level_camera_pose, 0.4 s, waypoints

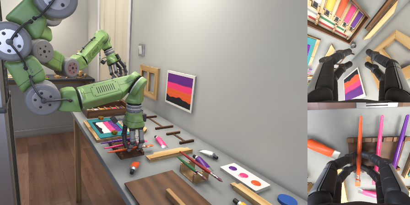R -60 390 797, 0 100 0, -49 0 87, 5, tips 18 -9 146, 18 12 146, -18 10 146, -18 -12 146. L -190 190 1360, 46 88 8, 37 -27 89, 33, tips 19 24 146, 18 -25 146, -18 -24 147, -18 24 146. Base. Camera 419, 2 25 97, 100 -7 0
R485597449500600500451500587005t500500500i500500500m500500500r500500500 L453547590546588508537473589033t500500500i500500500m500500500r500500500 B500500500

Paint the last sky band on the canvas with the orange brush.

R485590449500600500451500587000t500515493i500480490m500478489r500520490 L453547590546588508537473589034t500501500i500499500
